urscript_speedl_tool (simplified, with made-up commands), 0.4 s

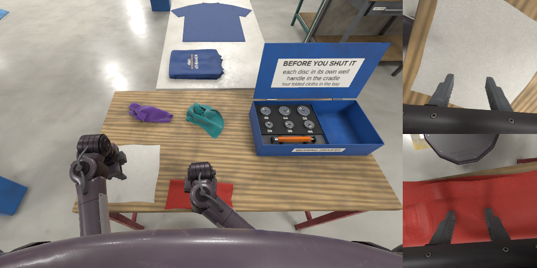R -2 737 211, 0 100 0, -100 0 6, 46. L -303 663 277, 0 100 7, -35 -6 94, 50. Base. Head 0 56. Camera 750, 0 83 56, 100 0 0

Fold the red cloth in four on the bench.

right: speedl(in_tool([-0.001, 0.000, -0.001, -0.01, 0.00, 0.00]), a=5)
right: rq_move(171)
left: speedl(in_tool([0.000, 0.000, 0.000, 0.00, 0.00, 0.00]), a=5)
left: rq_move(139)
set_base([0.000, 0.000, 0.000])
set_head([0.00, 0.00])
